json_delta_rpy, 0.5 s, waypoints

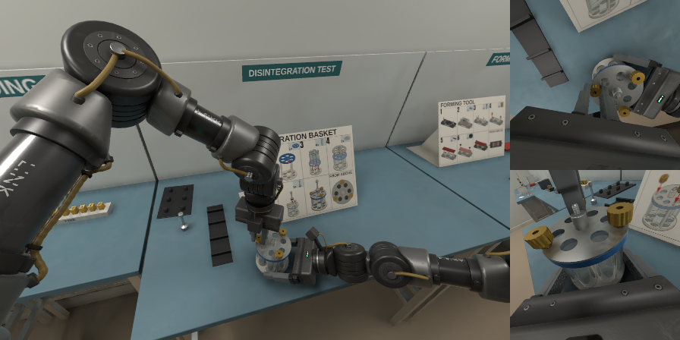R 478 -16 17, 20 90 -39, 97 -22 0, 95. L 485 27 99, 0 0 -100, -24 -97 0, 18. Base. Camera 137 8 585, 80 7 -59, 9 -100 0

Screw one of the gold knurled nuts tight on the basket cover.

{"right": {"position": {"x": 0.0, "y": -0.1, "z": -0.2}, "rotation": {"roll": 0.0, "pitch": 0.0, "yaw": 0.2}, "grip": 0.78}, "left": {"position": {"x": 0.2, "y": -0.1, "z": -0.1}, "rotation": {"roll": 0.0, "pitch": 0.1, "yaw": -29.1}, "grip": 0.00}}
